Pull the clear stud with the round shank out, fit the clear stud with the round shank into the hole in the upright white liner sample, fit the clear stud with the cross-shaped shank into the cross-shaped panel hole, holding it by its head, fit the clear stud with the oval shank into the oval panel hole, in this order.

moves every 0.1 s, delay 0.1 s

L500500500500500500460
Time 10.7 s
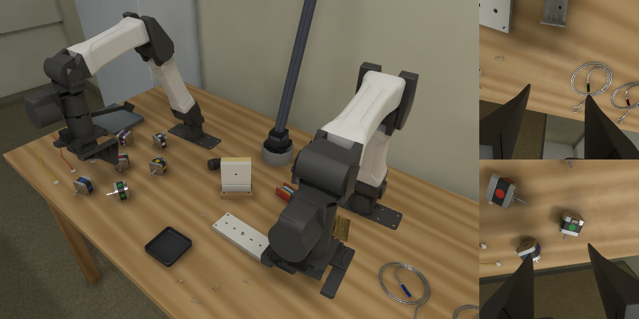C538 R411642429500600501582501442075 L533640343500600500582500443075

L498501503499500500460
L495504507498500501460
L489508515496500502468
L482513524493500503500
L476517533491500505500
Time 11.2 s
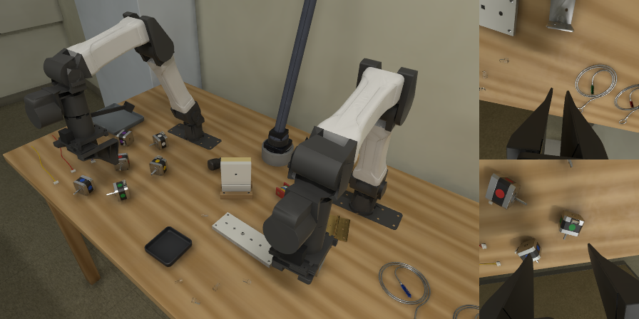C538 R411642429500600501582501442075 L529643348497600495582499442018

L472520538490501505500
L471521541489501505500
L471522542489501506500
L472522542489500506500
L472523543489500506500
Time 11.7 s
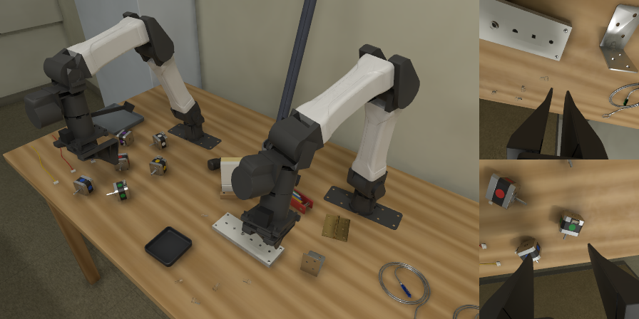C538 R411642429500600501582501442075 L517652364488597480581498441018

L472521542489501505500
L474519539490501505500
L479516531492500504500
L486512522495500503500
L492507512497500501500
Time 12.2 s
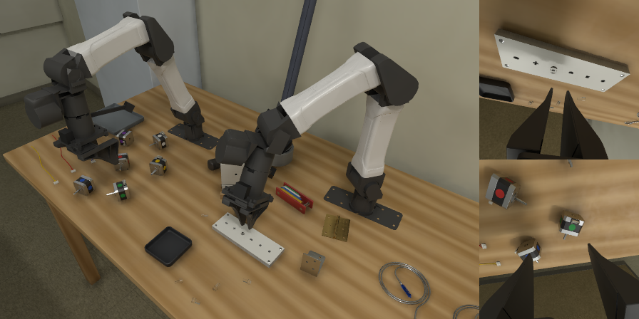C538 R411642429500600501582501442075 L505662382479591465580496440018

hold
hold
hold
L500502499
L500504498
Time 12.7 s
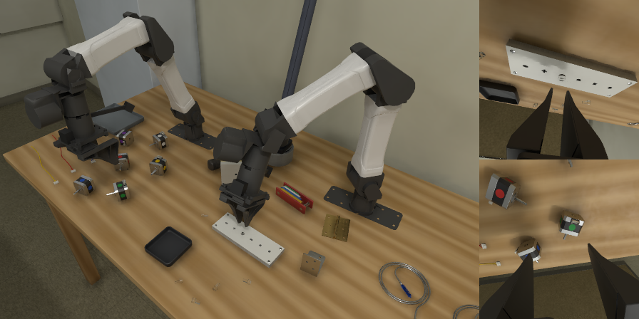C538 R411642429500600501582501442075 L504663384479591464580495440018

L500507498
L501510498
L501511498500500499500
L501511498
L500510498500500499500
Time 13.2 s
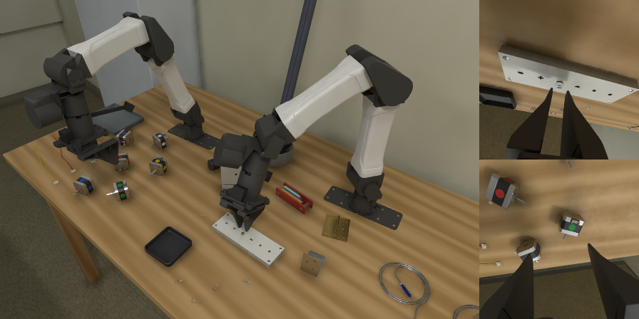C538 R411642429500600501582501442075 L504667383479591464580495441018

L500508499
hold
hold
hold
L499501500500501500500
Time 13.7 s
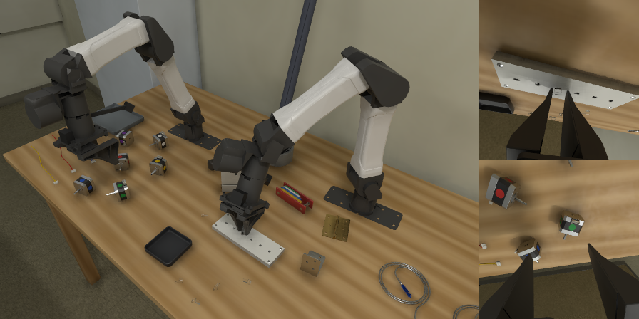C538 R411642429500600501582501442075 L504669383480591464580494441018

L498501501501502500482
hold
hold
hold
hold
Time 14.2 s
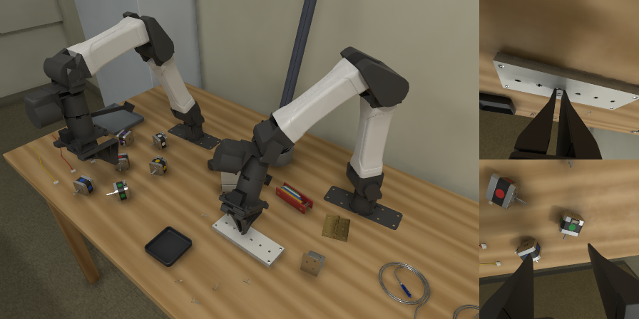C538 R411642429500600501582501442075 L504669383479591465579495439009

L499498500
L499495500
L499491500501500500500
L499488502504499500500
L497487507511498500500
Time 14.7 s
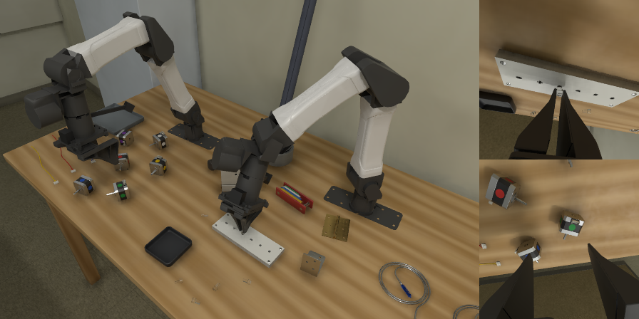C538 R411642429500600501582501442075 L504666383480592466580495440009

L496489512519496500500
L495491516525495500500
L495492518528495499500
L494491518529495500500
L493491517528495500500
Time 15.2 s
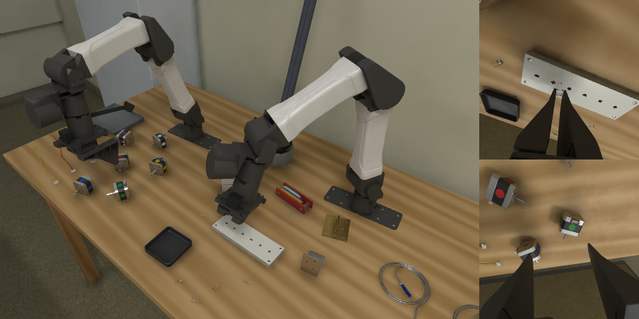C538 R411642429500600501582501442075 L502662390483599502584516448009

L493491517528495501500
L493490517529496501500
L493489517529496501500
L493489517529496501500
L493489516529496501500
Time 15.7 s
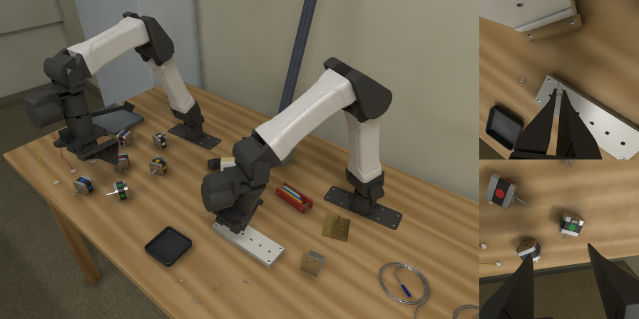C538 R411642429500600501582501442075 L499657398482587545587535466009

L493489516529496501500
L493489516529496501500
L493489516528496501500
L493488516528496501500
L493489516527497501500
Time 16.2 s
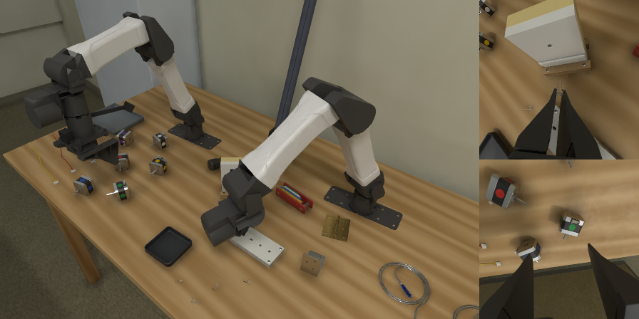C538 R411642429500600501582501442075 L497651406479558579589545491009

L493491515522497501500
L494494512516497501500
L496497510509498501500
L498499508504499500500
hold
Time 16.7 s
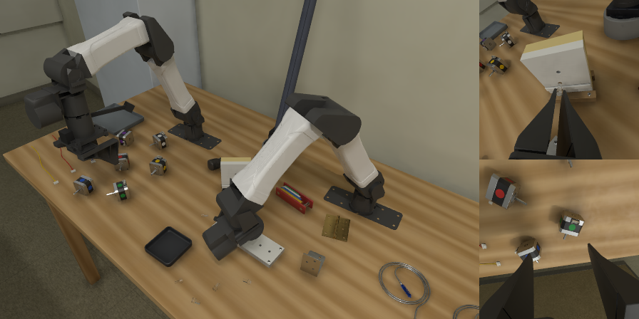C538 R411642429500600501582501442075 L495649412476537590589546505009

hold
hold
L499499501
L499498502499500500500
L499497503499501500500
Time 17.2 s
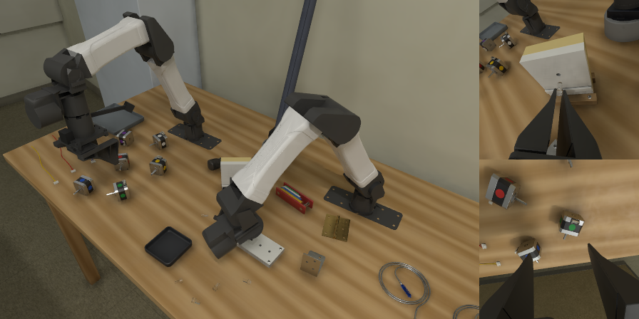C538 R411642429500600501582501442075 L495649413476538589589546504009

L500497504498501500500
L500497504
L500498503499501499500
hold
hold
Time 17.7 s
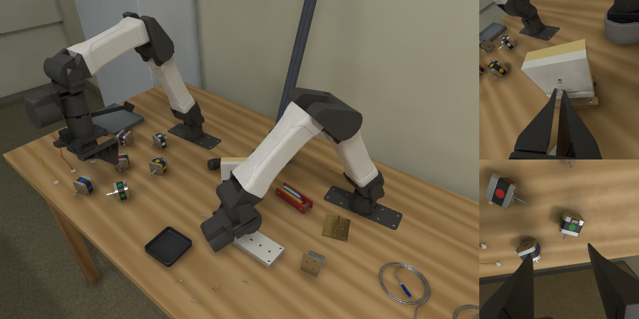C538 R411642429500600501582501442075 L495647414478539589589546502009

hold
L501499501
L501498502
L501498503
L501500503
